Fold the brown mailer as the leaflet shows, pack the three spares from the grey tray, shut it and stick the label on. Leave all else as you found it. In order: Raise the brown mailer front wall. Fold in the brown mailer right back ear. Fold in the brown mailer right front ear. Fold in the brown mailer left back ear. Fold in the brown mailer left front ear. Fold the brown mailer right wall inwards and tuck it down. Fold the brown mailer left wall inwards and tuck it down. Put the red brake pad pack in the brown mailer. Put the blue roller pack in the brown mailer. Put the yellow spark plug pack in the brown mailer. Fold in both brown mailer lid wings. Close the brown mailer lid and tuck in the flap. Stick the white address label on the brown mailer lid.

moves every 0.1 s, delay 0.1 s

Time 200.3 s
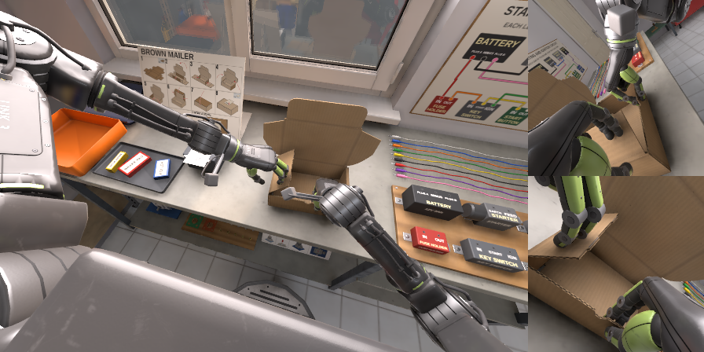C555 R539634318500600500525500597000t515539624i525551626m506552625r490543556l478542551e585618248 L504623331528596503404528507042t515481624i523427625m506422625r490460565l479461558e414533321 E516554

Ri496484493m499492496 L506507502496512495500t500499500i501493501m500501500e510515508
L508511500498508497500t500499500e507520507
L509514498t500497500i500501500m500503500e504520505
L508514497500500501500t500494500i499504500m500502500e504516504
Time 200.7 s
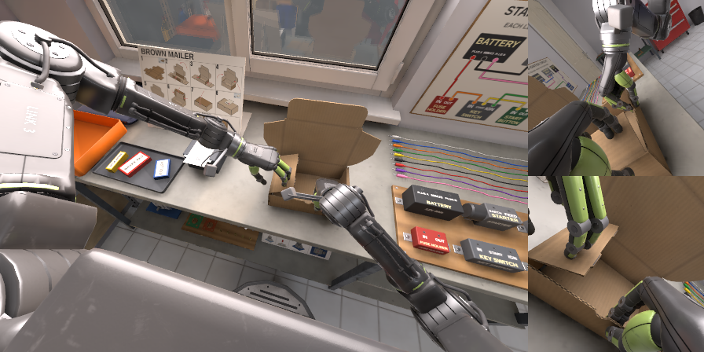C555 R539634318500600500525500597000t514539624i523552626m506552625r490543556l478542551e585618248 L507627332534594492409535521048t515484624i524421626m506422625r490460566l479461559e418539324 E516554

L507512498501499504500t501486498i499508499m500505499r500499498l500499498e507509504
L505511498502499508500t502475494i499514498m500510498r500500497l501500497
L504510498503500510500t502471492i499514497m500512497l501499497
L504510497503500512500t502476494i499510498m500508498r500500497l501499498
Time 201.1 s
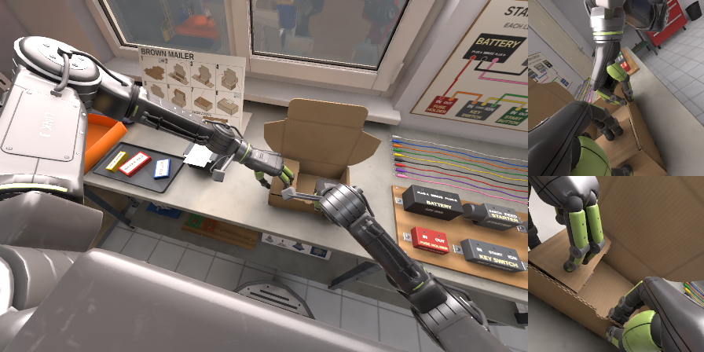C555 R539634318500600500525500597000t514539624i523552626m506552625r490543556l478542551e585618248 L509632332528596494406529521036t515478624i523428625m506427624r490460564l479461558e422542326 E516554

L505510497502500513500t502482496m500504499r500500497l501500498
L505512496502500513500t502488498i500502500m500501500l500500498e528488504
R498500500500499501500 L505513496502500512500r500500497l500500498e523498504
L504512497502501511500t502489498i500499500m500499501l500500498e518499503
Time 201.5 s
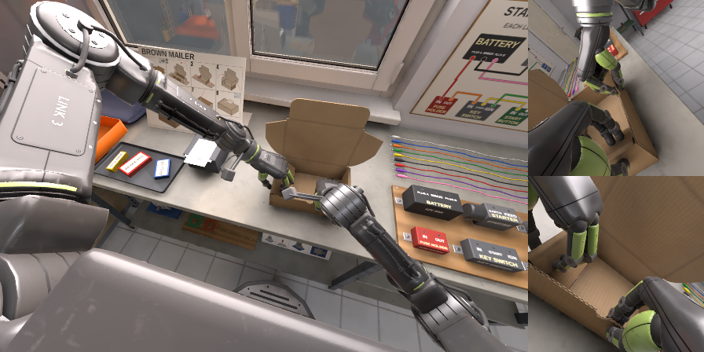C555 R540634318500600500525500597000t513539624i522551626m506552625r490543556l478542551e585618248 L509635332510600498403510522023t514472623i523436624m506434622r490460561l479460555e434534327 E516554

L502510498502500509500t502485496i500501499m500501500r500499497l500499498e515499502
L501509498502500506500t503476492i499506498m500505498l500499498e513502502
L500507498501500505500t504471489i499508498m500508497e510503502
L500506498501500504500t504468487i499509498m499509497r499499499l500499499e505502501
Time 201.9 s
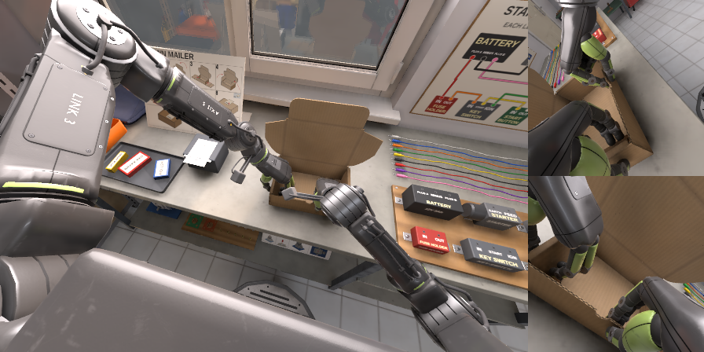C555 R539634318500600500525500597000t514539624i522551626m506552625r490543556l478542551e585618248 L508639332496600502403495522022t515472622i523436623m506435622r491459558l479459552e440533328 E516554

Li499508498
L502504498500500501500t505467486i499513497m499511497r499499499
Rt506525489 Lt505468487i499512497r500499499
Lt505470488i499510497m500509497
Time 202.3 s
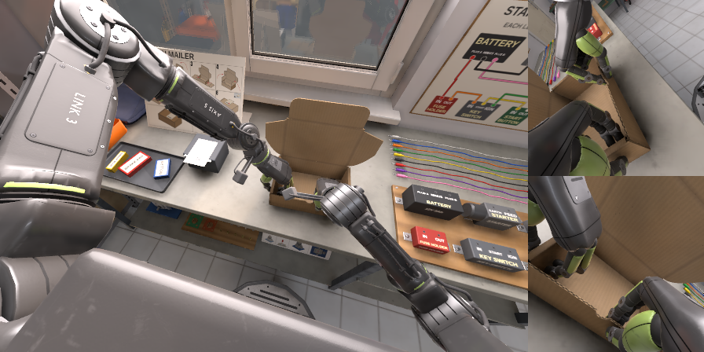C555 R540634318500600500525500597000t514539624i522551626m506552625r490543556l478542551e585618248 L508639332492600503403491522016t514468622i522439623m506437622r490458557l478458551e441532328 E516554

Lt504475491i499507498m500506498r500499499
Lt503478493i500505499m500505499
L502505498t504476491i500506498m500506498
Lt504470488i499509497m500508497
Lt505466485i499511496m500510496
L500506498t505465484
L500506498499500499500m499510495
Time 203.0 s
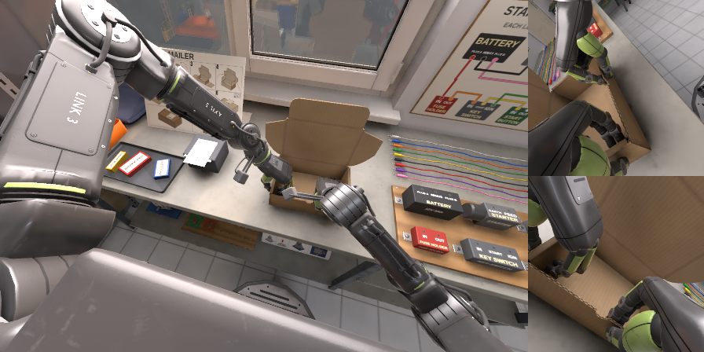C555 R540634318500600500525500597000t514539624i522551626m506552625r490543556l478542551e585618248 L508639332492600503403491522016t515470623i523440623m506438622r490457556l478458551e442532328 E516554

L499506498499500498500
L499505498499500495500
L498504499498500492500
L497503499497500489500
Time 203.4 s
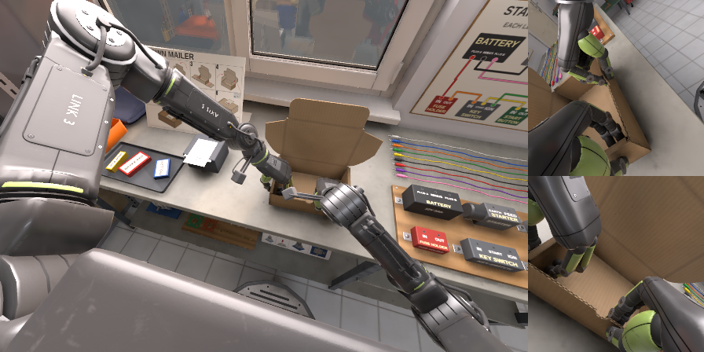C555 R539634318500600500525500597000t514539624i522551626m506552625r490543556l478542551e585618248 L508639332496600502403495522015t514469622i523440623m506438622r490457556l478458551e437534328 E516554

L497502499497500487500i498512495m500511495
L497501499497500486500
L497501499497501485500t505470486i498515494m500512494
L498500499496501484500
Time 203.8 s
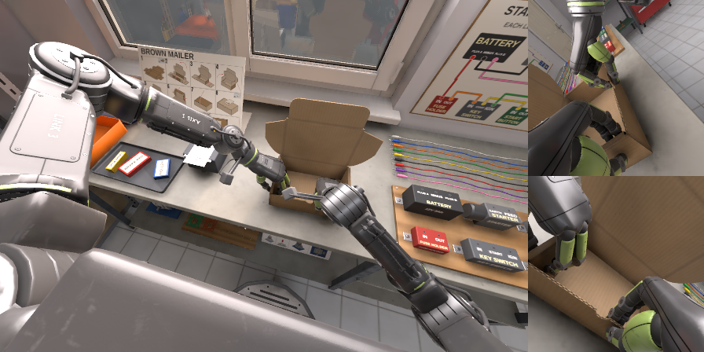C555 R540634318500600500525500597000t514539624i522551626m506552625r490543556l478542551e585618248 L507639332513599498403514522013t515465621i523438624m506437623r490457556l478458551e422547326 E516554

L499500499496500484500t504473488m499513494
L500499498498500490500
Rt507526488m499492495
L504498497500500498500t504474488i497516493m499515493
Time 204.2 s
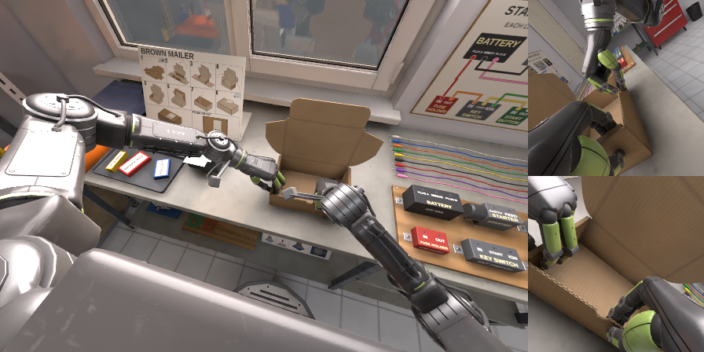C555 R540634318500600500525500597000t514539624i522551626m506552625r490543556l478542551e586618248 L506639332532594493408533521004t515460620i523442623m506440622r490457556l478458551e411562320 E516554

hold
Rm500493496
L504499498500500501500t505476489i498512495m501512494
L505499497501500507500t504483494i499509497m501508496l500500499
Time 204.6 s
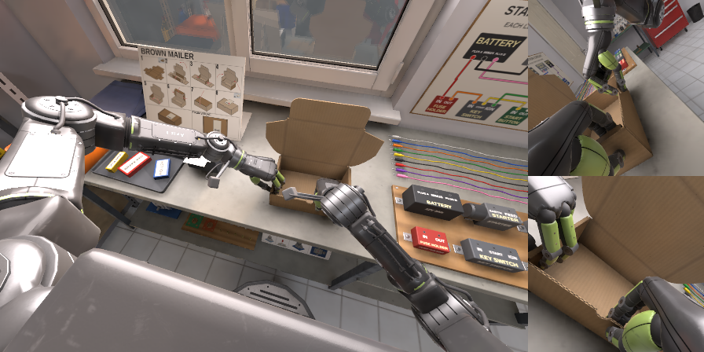C555 R540634318500600500525500597000t514539624i522551626m505552624r490543556l478542551e585618248 L506639332533594493408534521003t514460620i523442623m504441623r490457556l478458551e410562320 E516554

L507500496503500513500t502490498i500505499m501505498
L507502496503500517500t502494499i500503499m500503498r500499500
L506505496503501518500t501495499m500502499
L505507496504501517500t501496500i499500500m500500499
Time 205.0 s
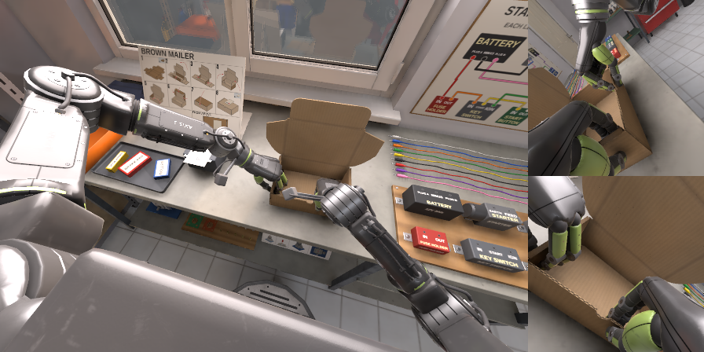C555 R540634318500600500525500597000t514539624i522551626m505552624r490543556l478542551e586618248 L507639332516599497404517521005t514463622i523443623m506442623r490457556l478458550e419550325 E516554

L504506497504500515500t501496499i500498500m500498501
L502507498502500509500t502495499i500497501m500497502
L500509498m500497502
L498511498500499501500t501494499
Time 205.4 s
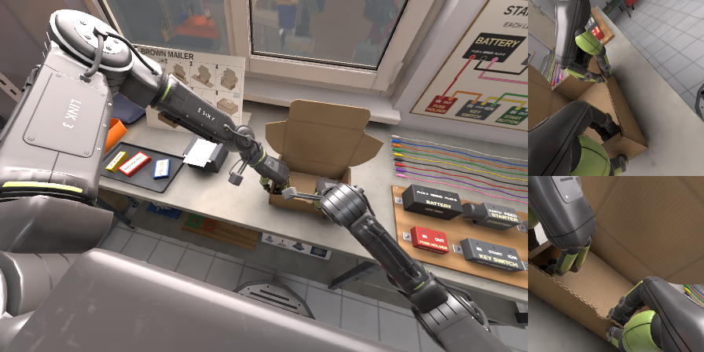C555 R539634318500600500525500597000t514539624i522551626m505552624r490543556l478542551e585618248 L507641333496600502403496522010t514467623i523442623m506441623r490456555l478458550e436536328 E516554

L497513498i500499501
L497514498498500501500t501494498m500499500l501500501
L497515498r500500503
Lt501493498
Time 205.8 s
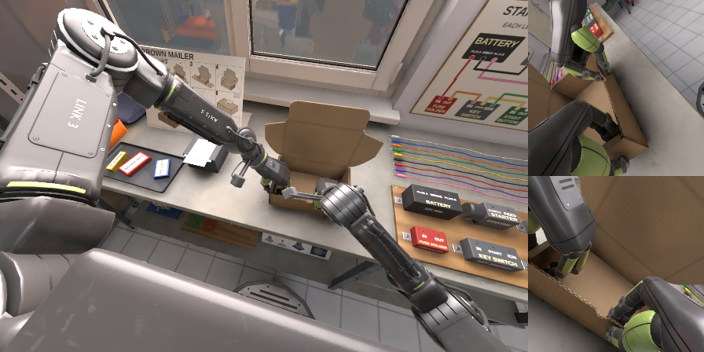C554 R539634318500600500525500597000t514540624i523552626m505552624r490543556l478542551e585618248 L507642333495600504403495522014t515469624i523440625m506439624r490457553l478458550e438536329 E516554

Ll500500501
hold
Lt500493499r499500504
hold
L495514498i500499500
L495515498
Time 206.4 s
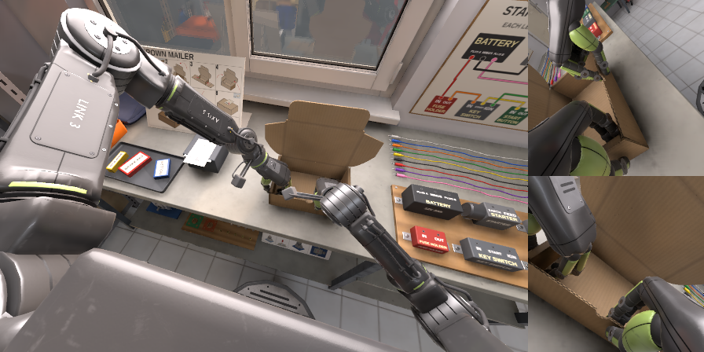C554 R539634318500600500525500597000t514540624i523552626m505552624r490543556l478542551e585618249 L508643333495600505403494522016t515470624i523440625m506439624r490457552l478458551e438536329 E516554

L495516498r500500505
Lt501492498
Rt506524489m500493497
hold
hold
hold
hold
hold
Ll501501501
hold
Ll501500501
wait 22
L495508497
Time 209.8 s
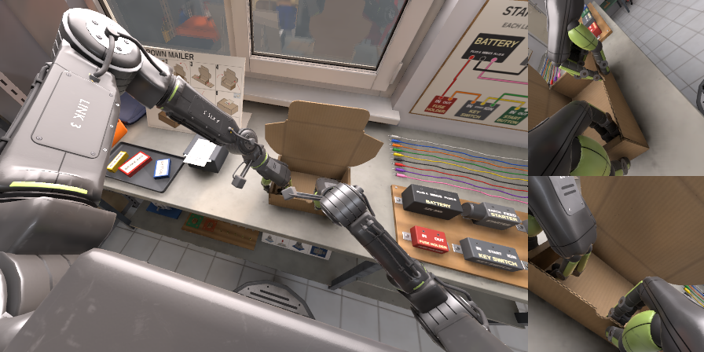C554 R539634318500600500525500597000t514540624i523552626m505552625r490543556l478542551e585618249 L508643334495600506403494522017t515470624i523439625m506439624r490458552l478459552e439536329 E516554

L495502497t500493499i501500500m500499501
L496499497t501493499
L497495498t501494498r500501502
L498493498498499497500t501497499i500498500m500498500r500502503l501501501
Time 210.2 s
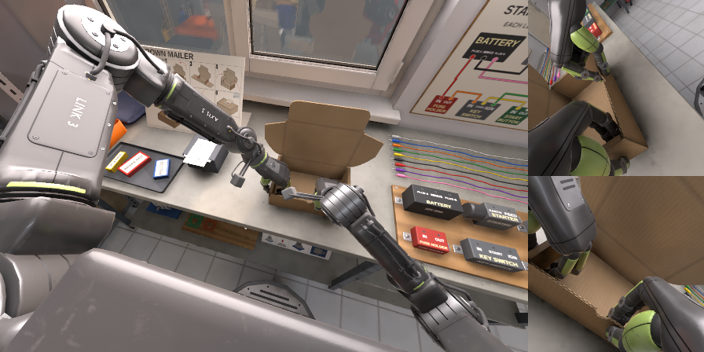C555 R539634318500600500525500597000t514540624i523552626m505552625r490543556l478542551e585618248 L507642332494600504403494522015t515469624i523439625m506438625r490457555l478458552e438535328 E516554

Rt505524490 L500491498498500495500t500503499i500495500m500496500r500502506l501503503
L501489498499500496500t500510501i500489501m500490501r500501508l501503505
Rt503518493i498487495m500495498 L500486499499500498500t500507500i500493501m500494501r500501507l500501506
Rt501506498i500496498m500498499 L498473500t500516500i500486500m500486500l500499503
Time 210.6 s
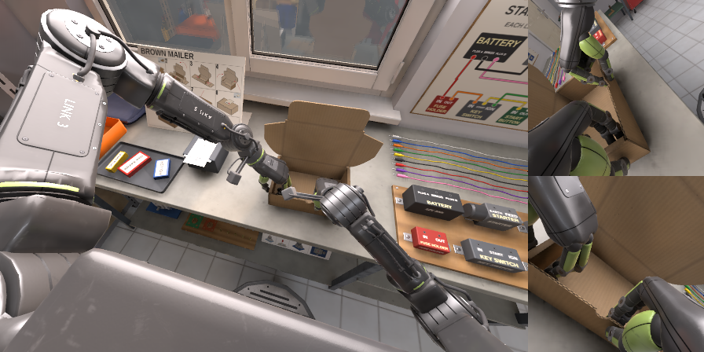C555 R539634318500600500525500597000t514540624i523552626m505552625r490543556l478542551e585618248 L507639332499600501403499522024t515472624i524434625m506433625r490460561l479461555e433536327 E516554

Rt500499500i499501500m500501500 L495461500500498499500t500505500i500496500m500497500r500500502l500500502e484475490
Rt500497500i499503500m500503500 L490461500500492498500t500514500i500487500m500487500
R500498498t500500499i499500500m500501500 L485470499500487498500t500512500i500488500m500488500r500500501
R500485499t500498500i499502500m500502500 L483480500500485498500e475486486
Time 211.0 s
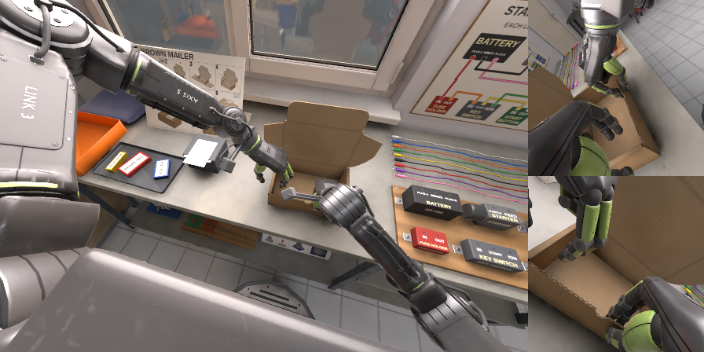C555 R539635317500600500525500597002t514538624i523554626m505554625r490543556l478542551e585618247 L505625332501600501401501517046t515484625i524423626m506423625r490460565l478461559e426527323 E516554

R501473500t500491500i499512499m500509500r500499502l500499501 L485487500500485497500e471500488
R500479500t501483501i500520499m500517500r500500504l501497503 L491493499500490498500e478508493
Rt501486500i501516499m501515500r500499503l500499504 Le485512498
Rt501492500r500498506l500499503 L501500499500500500500e488516500
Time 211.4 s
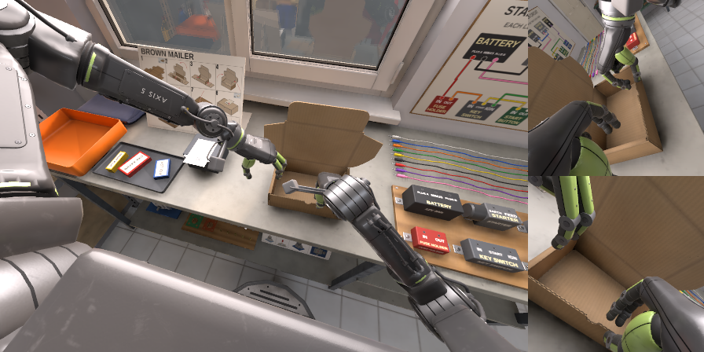C555 R539627318500600500525500597019t514529624i522564626m505563625r490542558l478540552e584617252 L499619333504600502400505497068t515495624i524412625m506412625r490460566l478462559e416524318 E516554

Ri501502500l500500506 Le487518500
R501499499m501501500r499500503 L500499499e486521499
Rr500500502 Le484523498
Rr500500502l501500501 Le485526498
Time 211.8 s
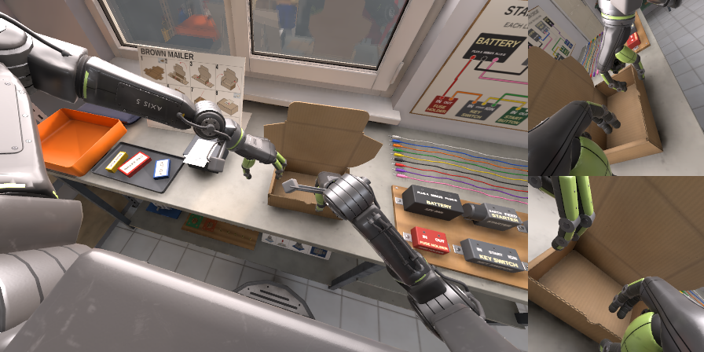C555 R539627317500600500525500597036t515521624i523573625m506572625r490541563l478539558e584617252 L499619333504600502400505497068t515495624i524412625m506412625r490460566l478462559e410531318 E516554

Le487527498
Le490527498
Rr500500501 Le490525497
Le493526497
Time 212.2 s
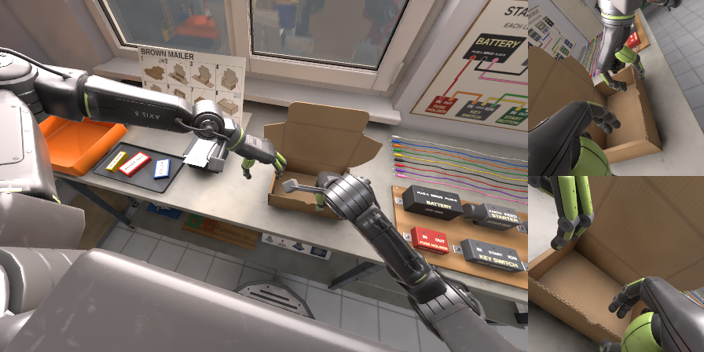C555 R539627318500600500525500597036t515521624i523573625m506572625r490541565l479539559e584617252 L499619333504600502400504497068t515495624i524412625m506412625r490460566l478462559e405543317 E516554

Re500502500 Le493527496
Le495525496
L500499499e497525496
Le496526495
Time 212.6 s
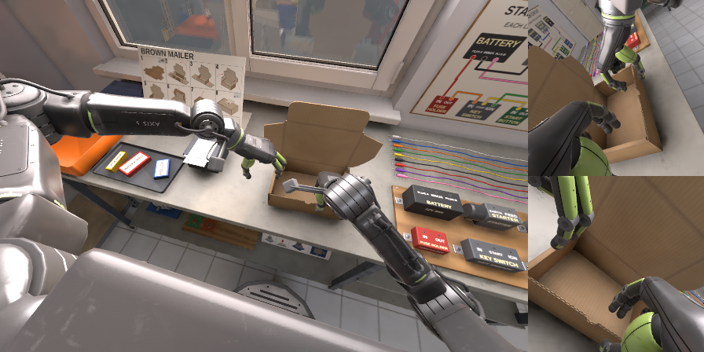C555 R539627318500600500525500597036t515521624i523573625m506572625r490540566l479539559e584617252 L499619333505600502400505497068t515495624i524412625m506412625r490460566l478462559e401554315 E516554

Le498525495
Le499524495
Le500523495
Le502525495
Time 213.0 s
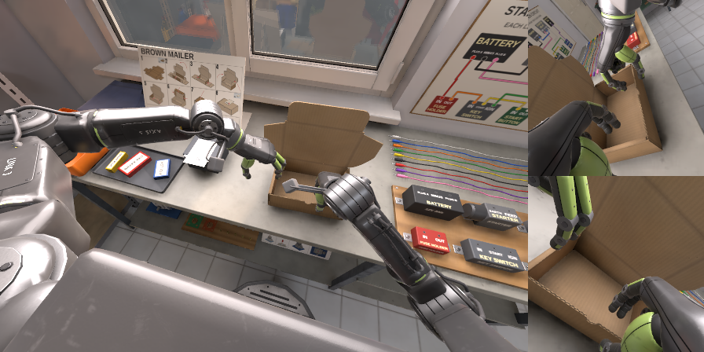C555 R539627318500600500525500597036t515521624i523573625m506572625r490540566l479539559e584617252 L499619333505600502400505497068t515495624i524412625m506412625r490460566l478462559e400565313 E516554

Le503526494
Le503526493
Le505526493
L500499499e507527493
